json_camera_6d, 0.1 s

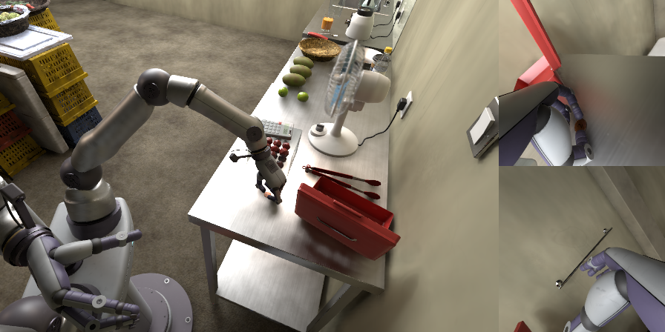R -185 165 420, 93 4 36, 23 71 -66, 106, tips 16 -12 136, 28 115 137, 6 116 138, -18 116 134. L 61 104 923, -7 68 73, -71 -55 44, 0, tips 17 -33 113, 25 -67 113, 6 -33 90, -11 -29 79. Camera 729, 6 -68 -73
{"right": {"position": [-0.185, 0.165, 0.420], "rotation": [0.282, -0.700, -0.657, 0.230, 0.714, -0.662], "gripper": 0.106, "thumb": [0.016, -0.012, 0.136], "index": [0.028, 0.115, 0.137], "middle": [0.006, 0.116, 0.138], "ring": [-0.018, 0.116, 0.134]}, "left": {"position": [0.061, 0.104, 0.923], "rotation": [-0.701, 0.488, -0.520, -0.710, -0.548, 0.442], "gripper": 0.000, "thumb": [0.017, -0.033, 0.113], "index": [0.025, -0.067, 0.113], "middle": [0.006, -0.033, 0.090], "ring": [-0.011, -0.029, 0.079]}}

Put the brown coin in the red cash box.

{"right": {"position": [-0.184, 0.165, 0.420], "rotation": [0.282, -0.700, -0.657, 0.230, 0.714, -0.662], "gripper": 0.106, "thumb": [0.016, -0.012, 0.136], "index": [0.028, 0.115, 0.137], "middle": [0.005, 0.116, 0.138], "ring": [-0.018, 0.116, 0.134]}, "left": {"position": [0.061, 0.105, 0.924], "rotation": [-0.708, 0.489, -0.510, -0.704, -0.552, 0.447], "gripper": 0.000, "thumb": [0.017, -0.035, 0.111], "index": [0.024, -0.064, 0.113], "middle": [0.005, -0.032, 0.085], "ring": [-0.011, -0.028, 0.074]}}
